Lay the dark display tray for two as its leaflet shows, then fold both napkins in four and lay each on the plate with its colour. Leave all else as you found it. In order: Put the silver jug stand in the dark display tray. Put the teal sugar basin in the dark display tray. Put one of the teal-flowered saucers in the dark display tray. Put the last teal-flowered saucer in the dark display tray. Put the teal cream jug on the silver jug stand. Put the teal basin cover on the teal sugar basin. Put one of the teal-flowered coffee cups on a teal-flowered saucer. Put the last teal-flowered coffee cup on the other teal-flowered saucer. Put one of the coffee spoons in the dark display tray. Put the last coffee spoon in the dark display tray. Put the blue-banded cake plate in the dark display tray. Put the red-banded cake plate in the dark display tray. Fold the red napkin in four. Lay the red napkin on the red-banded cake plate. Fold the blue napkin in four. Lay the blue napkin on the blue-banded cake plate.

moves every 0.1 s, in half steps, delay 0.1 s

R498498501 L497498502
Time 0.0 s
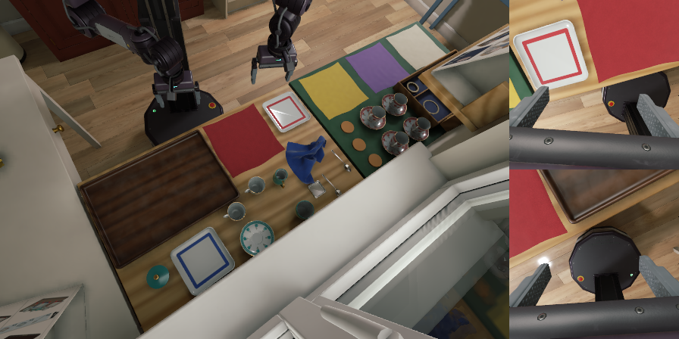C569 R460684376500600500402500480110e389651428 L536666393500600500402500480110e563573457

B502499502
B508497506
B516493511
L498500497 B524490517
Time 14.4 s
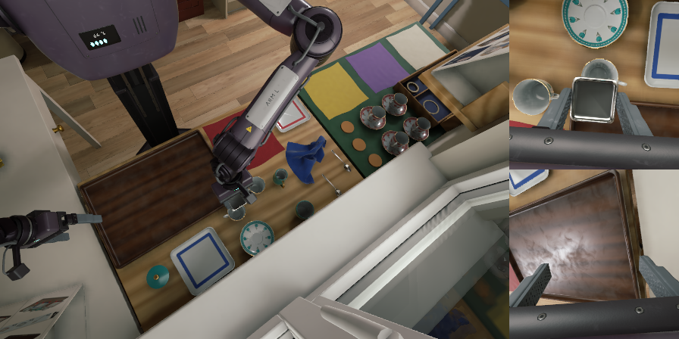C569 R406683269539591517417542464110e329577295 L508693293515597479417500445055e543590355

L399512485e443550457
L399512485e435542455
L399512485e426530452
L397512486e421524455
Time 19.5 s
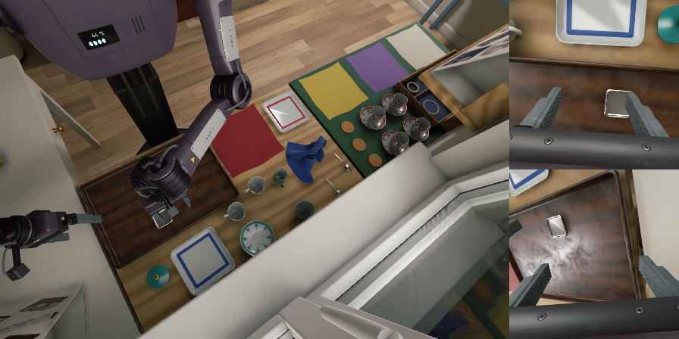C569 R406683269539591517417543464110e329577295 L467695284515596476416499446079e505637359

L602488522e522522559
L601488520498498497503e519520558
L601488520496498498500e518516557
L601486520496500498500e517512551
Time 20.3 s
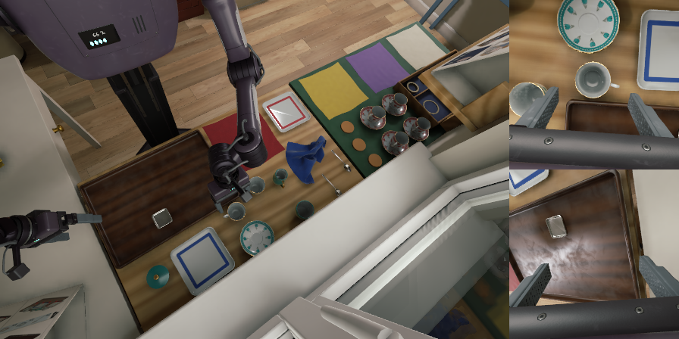C569 R406683269539591517417542464110e329577295 L512691292517595473416500445086e513645384

L603502512e554478528
L602506510496500498503
L603506507
L601508508496500498500
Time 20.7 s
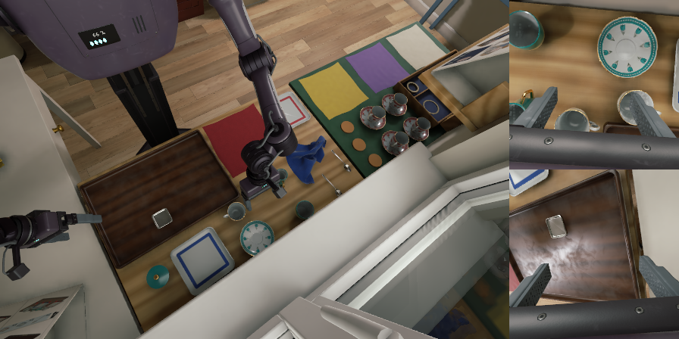C569 R406683269539591517417542464110e329577295 L534691294519594471416500446089e523641391

L602506510
L601508511496500498503
L593510506
L579516506
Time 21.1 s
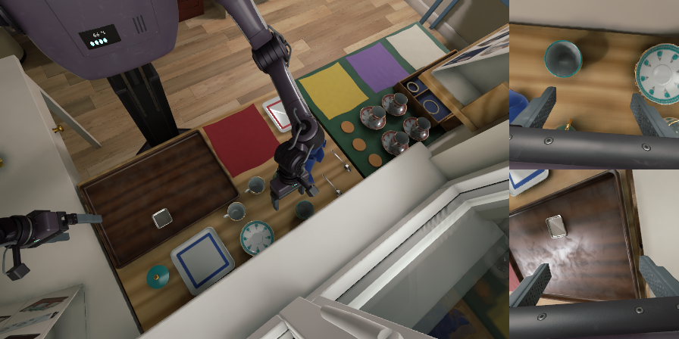C569 R406683269539591517417542464110e329577295 L557693295520593469416500446092e531636394

L557528500
L535538500
L521534499499498498500
L512524500
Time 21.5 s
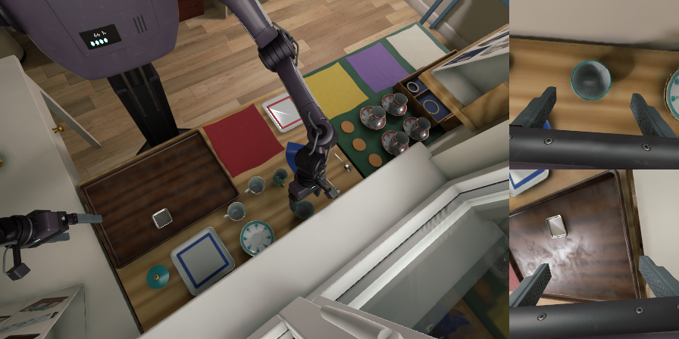C569 R406683269539591517417542464110e329577295 L570699295520593469416500446092e535633392

L503512501
hold
hold
hold
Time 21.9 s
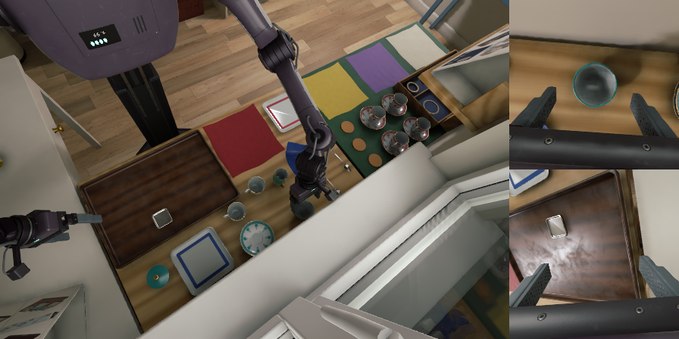C569 R406683269539591517417542464110e329577295 L572703295521593469416500445092e534633392

L502508499
L504520495
L506532491
L507540489500502500497
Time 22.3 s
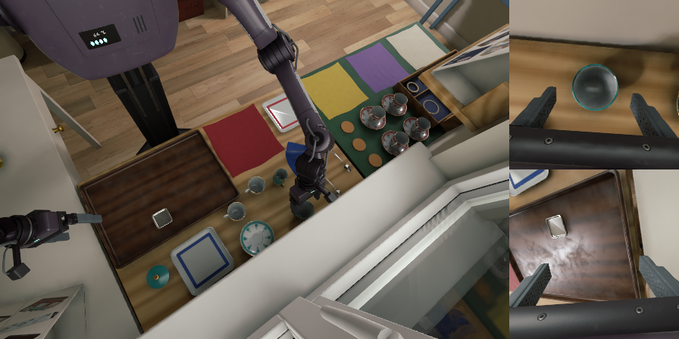C569 R406683269539591517417542464110e329577295 L573706294521593469416500445092e534633390

L507544489
L509540488
L505534490
L504524495500500500497
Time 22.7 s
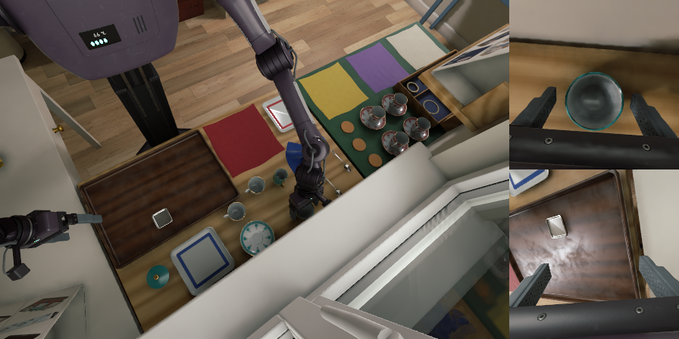C569 R406683269539591517417542464110e329577295 L574716291521593469416500446090e533633384

L502512499
hold
hold
hold
hold
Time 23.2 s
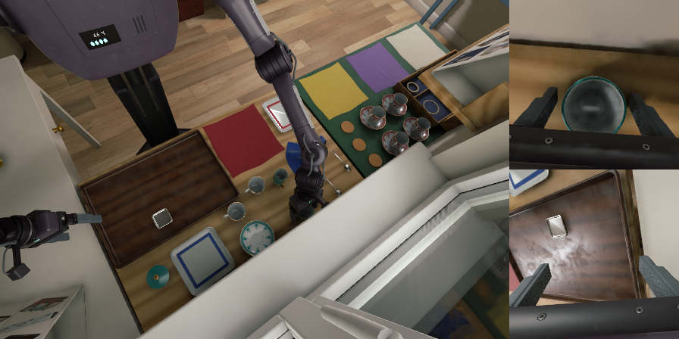C569 R406683269539591517417542464110e329577295 L575718290521593469416500446089e532632381

hold
L499498503498500501461
hold
hold
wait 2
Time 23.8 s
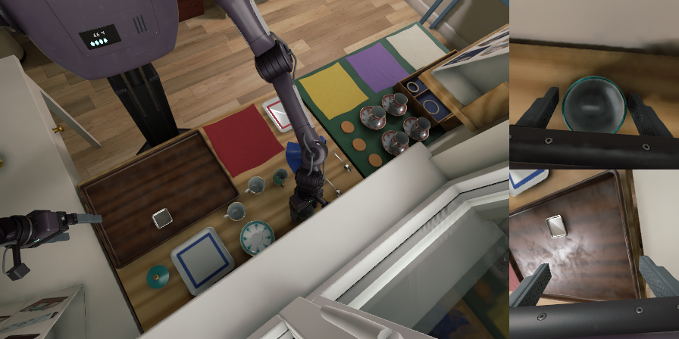C569 R406683269539591517417542464110e329577295 L575718290520593468416500446078e532632382

hold
hold
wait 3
L499486503
L499472506
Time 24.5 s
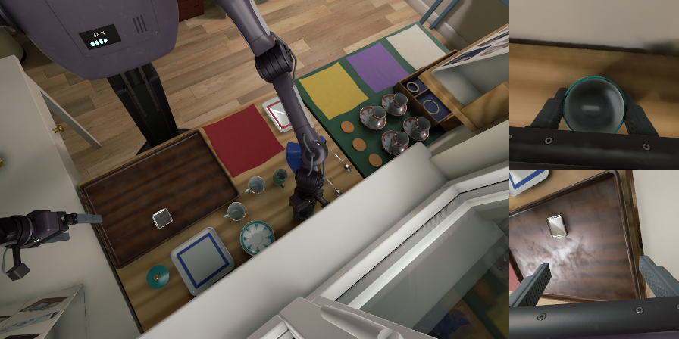C569 R406683269539591517417542464110e329577295 L575718290520593468416500446064e532632382

L497454507
L496442509
L495434508
L495432508e512490509
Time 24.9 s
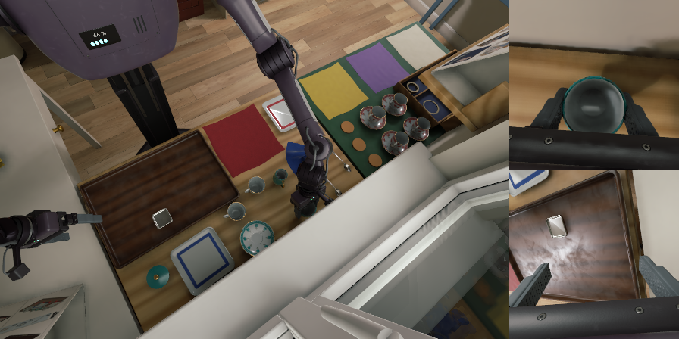C569 R406683269539591517417542464110e329577295 L574709291520593468416500446064e534632386

L490438506
L483446506
L464458506500502500500
L445466506500504500500
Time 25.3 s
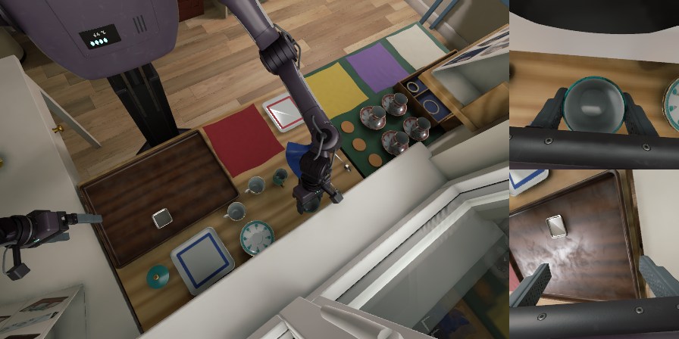C569 R406683269539591517417542464110e329577295 L572696292520593468416500446064e535631389

L420478504500506500500
L399488503500508500500
L392492503500508500500
L391492501500508500500
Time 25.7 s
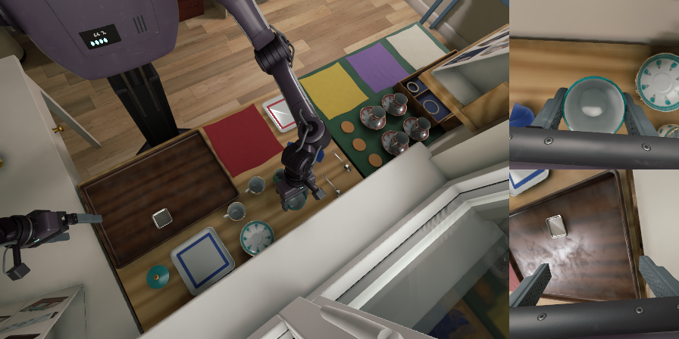C569 R406683269539591517417542464110e329577295 L555691292519593467414500449064e531635392

L391494501501508502500
L392494503501508502500
L392494503500508500500e468520489
L391496501500508500500
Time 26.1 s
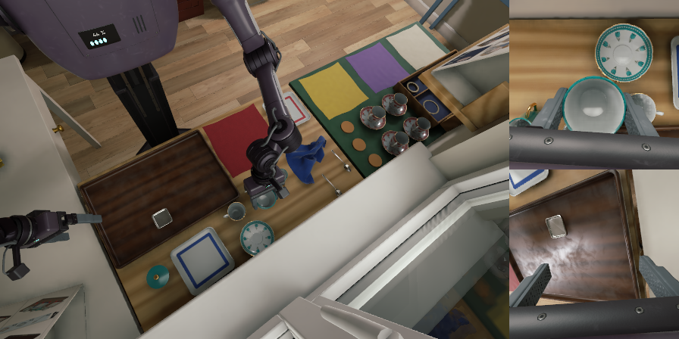C569 R406683269539591517417542464110e329577295 L531689292517593467411500455064e523641392

L392500500500508500500
L391506499500508500500
L391508499500508500500
L393508498498508501500
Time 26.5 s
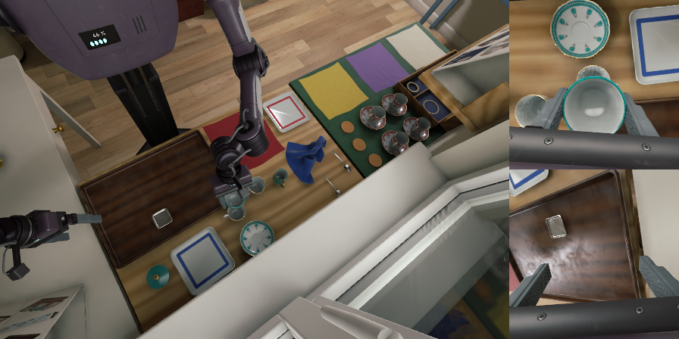C569 R406683269539591517417542464110e329577295 L507690292515593466408500460064e516645390

L393508498499508503500
L395508497501508502500
L405512498500508500500
L419518498498506501500
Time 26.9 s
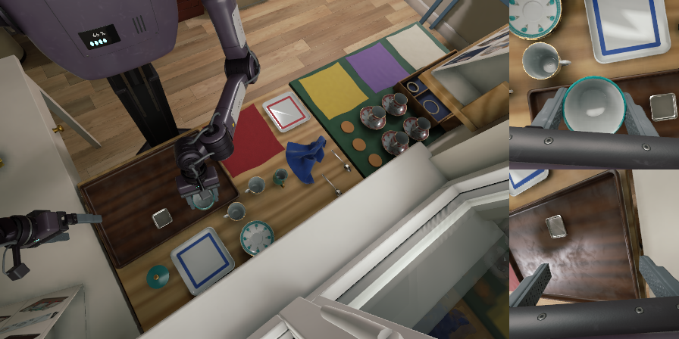C569 R406683269539591517417542464110e329577295 L483692290513593465406500465064e510647386

L443526500498504501500e513486468
L468534501e520484471
L486544504501502502500e522484479
L493550504
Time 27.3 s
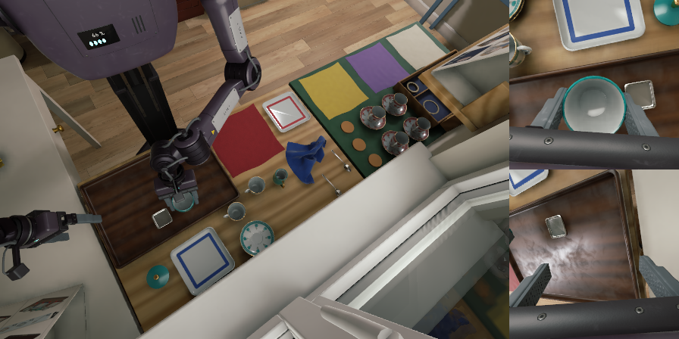C569 R406683269539591517417542464110e329578295 L470698290512593464405500468064e512644380

L498552504
L499552503
L501542502
L502530503
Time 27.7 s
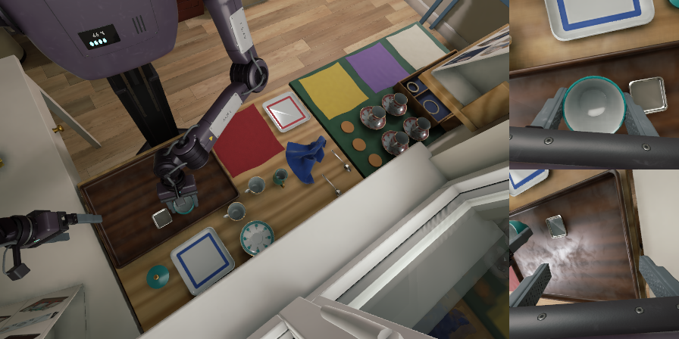C569 R406683269539591517417542464110e329577295 L469710290512593465405500469064e516641376

L500514504
L499502503
hold
hold
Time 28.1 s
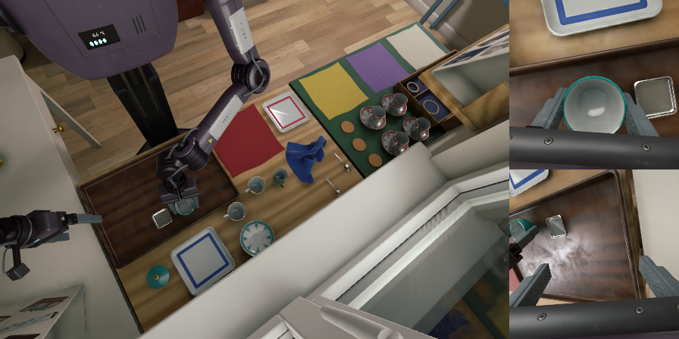C569 R406683269539591517417542464110e329577295 L469714290511593465405500469064e517641376

L502504503
L503508505497500499500
L501510506
L500508504
L500506504500502500500
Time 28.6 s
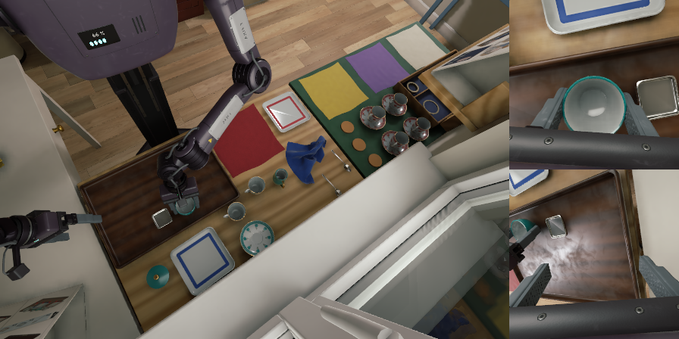C569 R406683269539591517417542464110e329577295 L469716290512592464405500469064e518640375

hold
hold
L501498502500500500522
hold
hold
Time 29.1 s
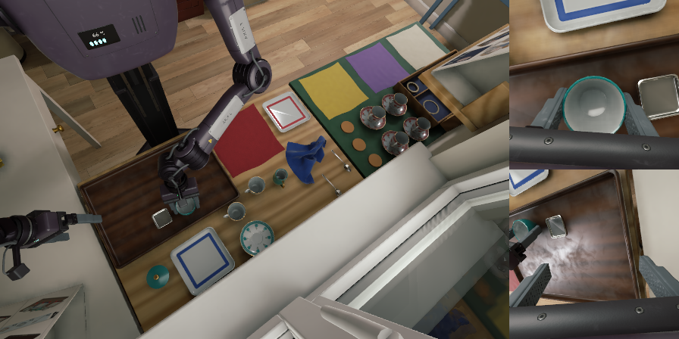C569 R406683269539591517417542464110e329577295 L469716290511593464405500470064e518640375

hold
hold
L499500503
hold
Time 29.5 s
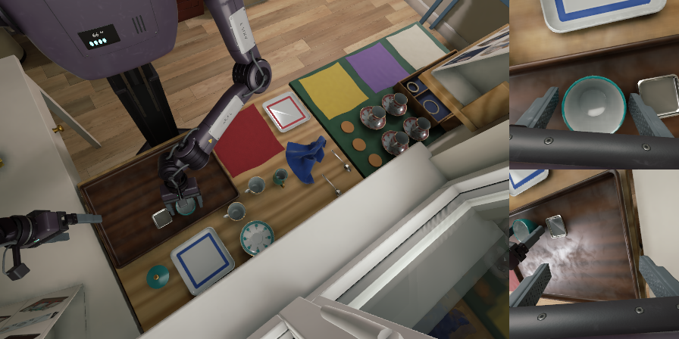C569 R406683269539591517417542464110e329577295 L469716290511593464405500470086e518640375

hold
hold
R511500503 L500486504
R524502501500502500491 L500472507
R544504499 L499454510
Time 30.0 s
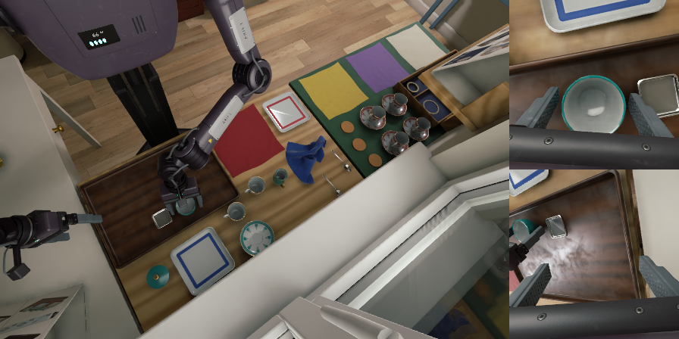C569 R407684269539591517417543464110e329579295 L469715290511593464405500470086e518640376

R561506496501504497483 L500438512e492510514
R572510495501504497500 L504432514e486514520
R581512495501506497479 L512434519e478520532
R587510496501506497500 L529446532503496501500e471524548
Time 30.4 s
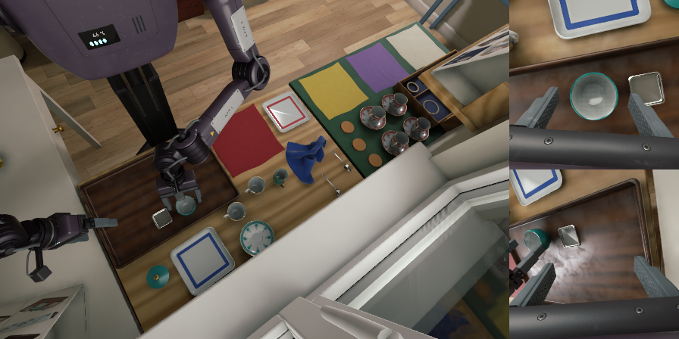C569 R419685268541590516417544467092e333593293 L469703293511592464405500470086e517642380

R585510497500506500492 L551460544506494501500e466526559
R586510494499506498500 L570474556507492503500
R586512494501504497492 L582484565508490502497
R584512495501506497500 L589486568508490502500
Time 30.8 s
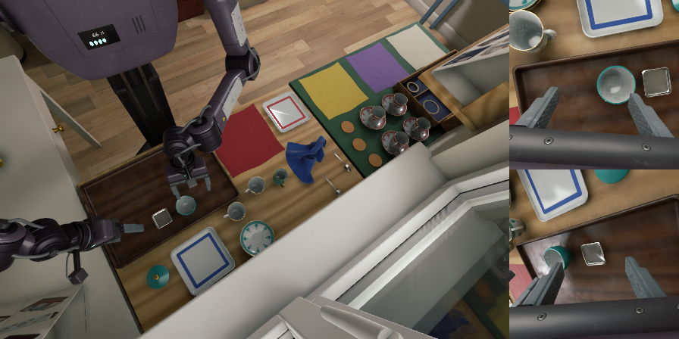C569 R438688266543589515416545471076e344610289 L479694301511594467406499466086e510648394

R584510495501506497491 L587486566508490502500e401522568
R584512495499506498500e570534480 L587488569508490502500e380514557
R585510493499506498492 L586490571510490501500e381504536
R585510493501506497500 L588494570507490500500e400496517
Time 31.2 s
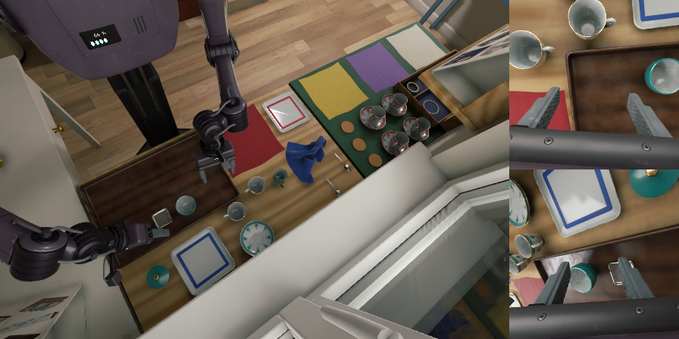C569 R457691265545588514416547474059e359620285 L498691315510596473408498460083e490652409

R578510494501504497500 L582496565506490501500e423494505
R548506498499504498500 L553498540e460494508
R517500501 L518498515e495496519
Le512498523
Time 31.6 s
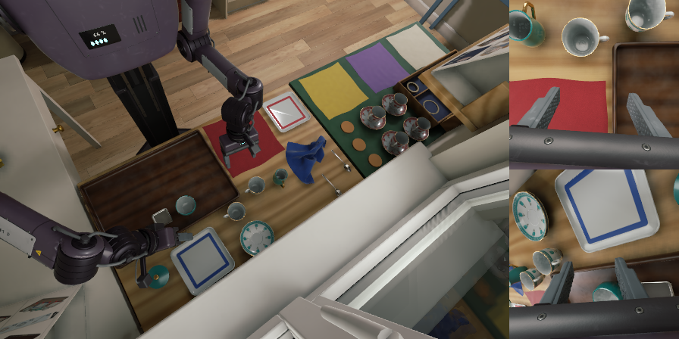C569 R473693263547587513415549478051e372625283 L514690328511597478411499454083e471651412

Le512498523
Le512496523
Le510496520
R506498501500500500492 L503500505500500500497e505496516
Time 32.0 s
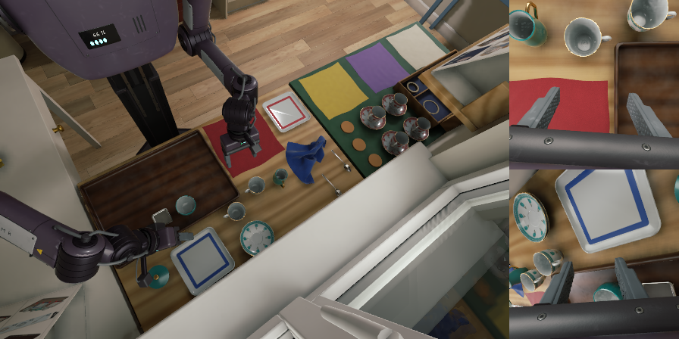C569 R472694263547587512415549478051e372625283 L514690328511597478411500454083e473650417

R532504499 L533498527500496500500e476496499
R560510498501504497500 L564498550503492501500e449496475
R549508500 L551502541e459498478
R519502500 Le492498502
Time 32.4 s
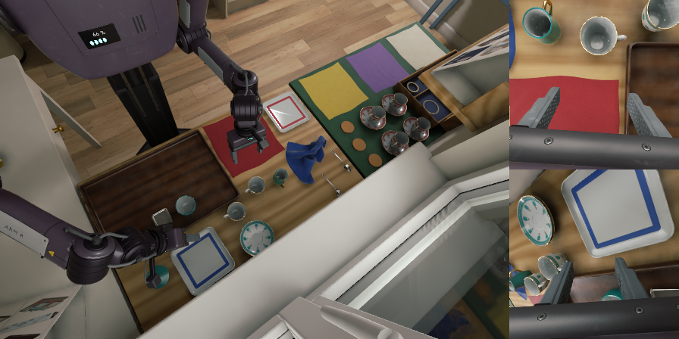C569 R479695263548587512416549479044e378626283 L521690333511597479412500452083e467649417

hold
Le513498518
Le513498518
R507500503500500500494 L508498509500498500500
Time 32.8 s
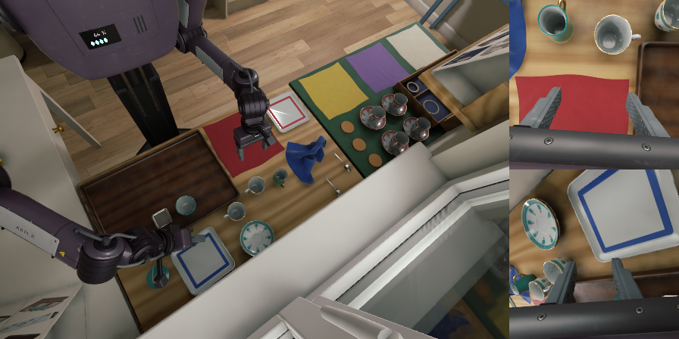C569 R482695263548587512416550480043e380627283 L524690335511597479413500451080e466648418

R532508502500502500500 L542498530501494502497e480500479
R549512500499504498500 L564500547501492502500e471502464
R533508501 L543500535e487502480
Le510502505
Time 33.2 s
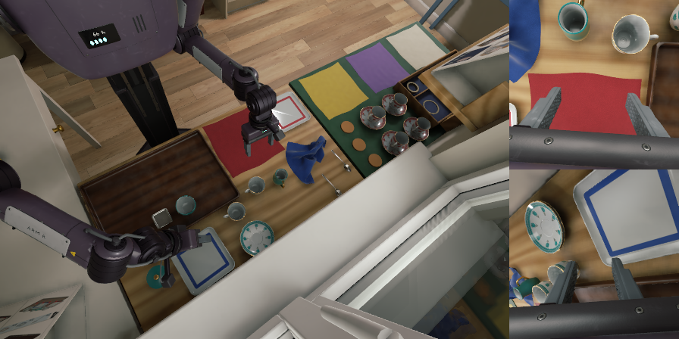C569 R488697263549587511416550481043e386627283 L531690341511597480414499448080e462648415

L500498504
R498498504 Le520504514
hold
R508502502500502500495 L507500507e517504504
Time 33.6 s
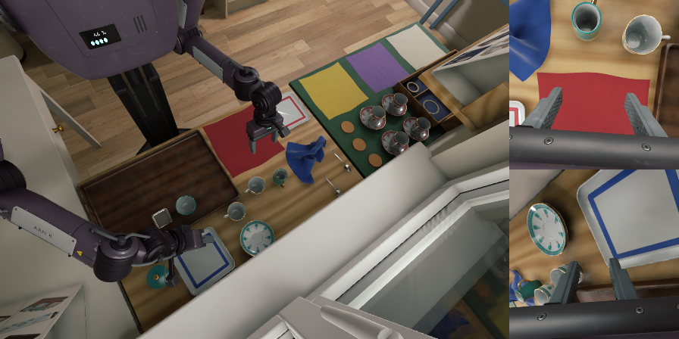C569 R489697263549586511416550481037e386628283 L533690342511597480415499448077e463648416

R532510502502504499500 L529500524503496501500
R551518504501504497495 L545500536503494501500
R560522506499506498500 L540500531
R558524507499506498495 L524500520500498500500
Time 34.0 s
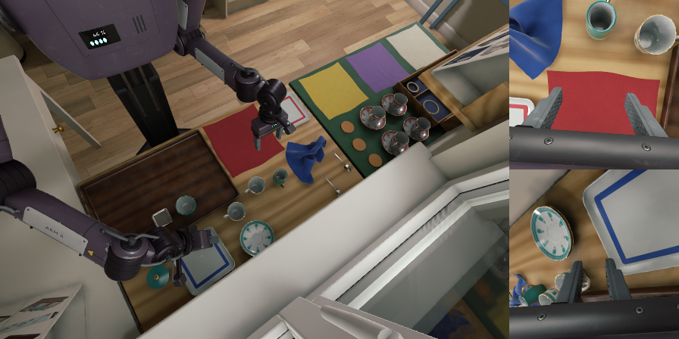C569 R495700263550586511416551483027e392629284 L539690346512598482416500446077e464649414

R555522506501506497500 L509498511500498500500
R548520506501506497500
R535516504
R523508503499502498500
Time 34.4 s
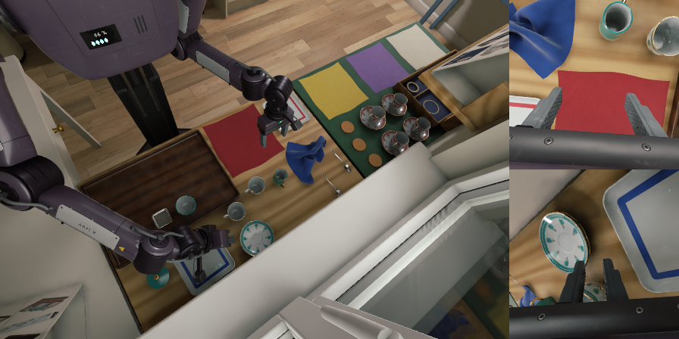C569 R508705264552585509416552487022e404630286 L542690349511598482417500445077e463649411

R510502501
R501500502500500500497
R497498502500500500497
hold
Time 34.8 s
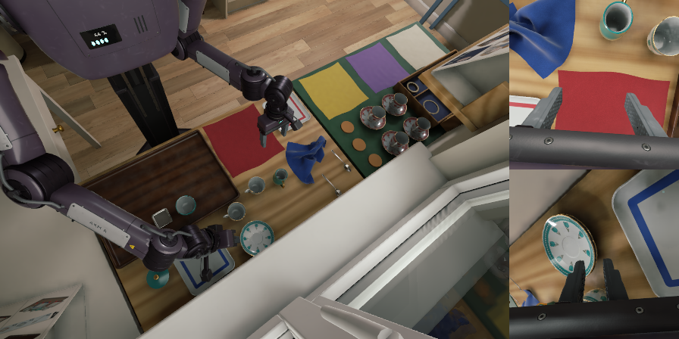C569 R511707264552585508416553488022e408629287 L542690349511598482417500445077e463649411

hold
hold
R498498501
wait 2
R504506502
R509514504
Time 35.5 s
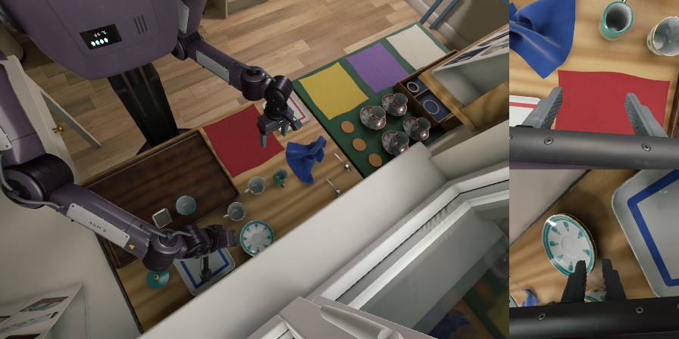C569 R511707264552585508416553488019e407629287 L542690349511598482417500445077e463649411

R514520503
R515520502
R515522502497502499500
R514522503
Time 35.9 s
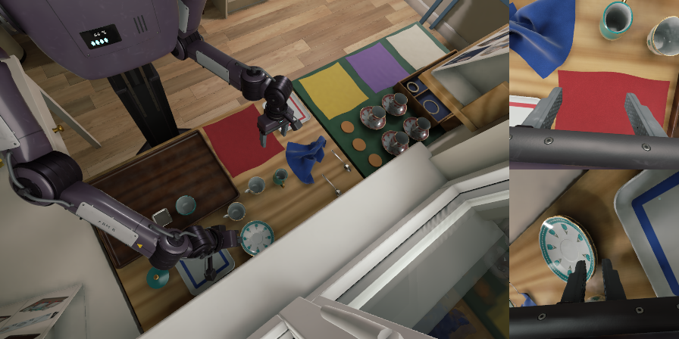C569 R514711264552585508416553488019e412629289 L542690349511598482417500445077e463649411

R512520504
R508514502
R504508502
hold
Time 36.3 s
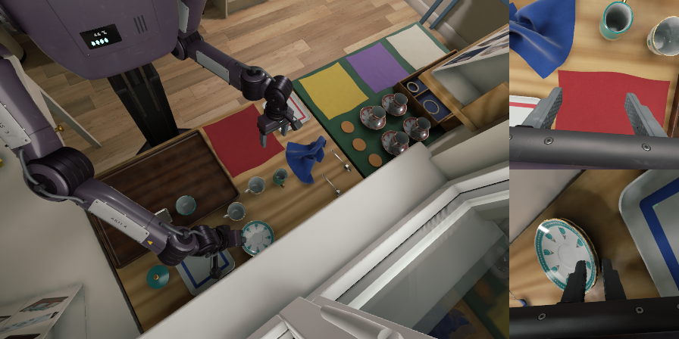C569 R517716264552585507416553488019e418628291 L542690349511598482417500445077e463649411

hold
hold
hold
R498498501500500500481
hold
